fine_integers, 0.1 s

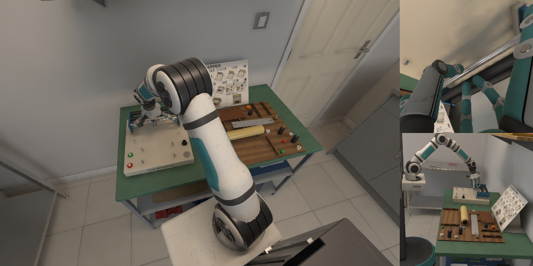R 716 81 142, 33 -8 -94, 91 -23 34, 25, tips 0 -21 147, 113 -37 129, 12 16 146, -12 17 147, -113 -37 129. Base. Camera 12 153 818, 57 -29 -77, -45 -89 0
71598,8065,14162,22465,17564,3043,2542,0,-2108,14667,11258,-3688,12915,1220,1649,14642,-1201,1666,14663,-11253,-3652,12905,0,0,0

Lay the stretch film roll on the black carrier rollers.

69098,4073,14865,22634,17688,2829,4208,0,-3022,14666,11266,-3615,12916,1781,2465,14641,-1762,2483,14663,-11223,-3652,12952,-8,-5,1
